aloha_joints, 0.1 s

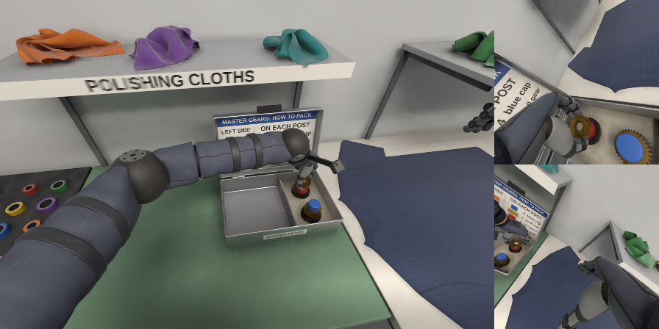R joints 28 90 7 114 89 -89 24, 429 -435 338, 0 0 -100, 100 0 0, 96, tips 15 -12 123, 21 106 124, 4 106 125, -13 107 122, -28 104 102. L joints 80 -3 -90 68 56 -57 43, 588 -175 80, 0 0 -100, -81 59 0, 39, tips 15 -19 124, 24 -73 125, 6 -73 125, -10 -43 56, -22 -42 51. Torso joints 651. Head 0 43. Camera 134 -1 568, 73 0 -68, 0 -100 0
[1.401, -0.057, -1.573, 1.182, 0.985, -1.003, 0.754, 0.41, 0.015, -0.019, 0.124, 0.024, -0.073, 0.125, 0.006, -0.073, 0.125, -0.010, -0.043, 0.056, -0.022, -0.042, 0.051, 0.495, 1.566, 0.130, 1.982, 1.558, -1.554, 0.411, 1.00, 0.015, -0.012, 0.123, 0.021, 0.106, 0.124, 0.004, 0.106, 0.125, -0.013, 0.107, 0.122, -0.028, 0.104, 0.102, 0.651, 0.000, 0.750]

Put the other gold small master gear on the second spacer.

[1.402, -0.057, -1.572, 1.185, 0.986, -1.004, 0.755, 0.26, 0.016, -0.037, 0.120, 0.023, -0.065, 0.124, 0.007, -0.064, 0.122, -0.010, -0.043, 0.055, -0.022, -0.042, 0.051, 0.498, 1.558, 0.134, 1.983, 1.554, -1.563, 0.411, 1.00, 0.015, -0.012, 0.123, 0.021, 0.106, 0.124, 0.004, 0.106, 0.125, -0.013, 0.107, 0.122, -0.028, 0.104, 0.102, 0.651, 0.000, 0.750]
